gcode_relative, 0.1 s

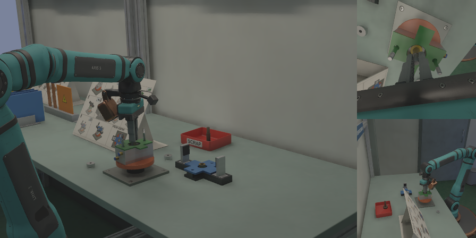R 415 121 126, 0 0 -100, -83 -56 0, 11. Camera -416 -1111 584, 62 74 -26, 76 -65 -4

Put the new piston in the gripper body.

G91 G1 X0.4 Y-0.5 Z0.1 A0.0 B0.0 C0.0 S0.0
